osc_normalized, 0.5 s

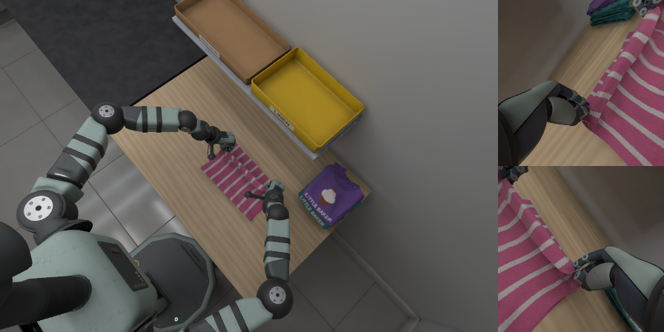R 605 -70 899, -12 12 -98, 96 28 -9, 0, tips 15 42 101, 25 46 105, 4 46 105, -10 38 100. L 599 166 900, -12 -11 -99, -96 26 9, 0, tips 13 -40 102, 18 -46 106, 2 -43 103, -10 -40 103. Base. Camera 331 -172 1963, 26 20 -95, 74 -67 6

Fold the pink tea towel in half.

[0.144, -0.002, -0.237, -0.015, 0.017, 0.003, 1.00, 0.000, 0.000, 0.000, 0.000, 0.000, 0.000, 0.000, 0.000, 0.000, 0.000, 0.000, 0.000, 0.138, 0.002, -0.245, 0.007, 0.025, -0.002, 1.00, 0.000, 0.000, 0.000, 0.000, 0.000, 0.000, 0.000, 0.000, 0.000, 0.000, 0.000, 0.000, 0.000, 0.000, 0.000]
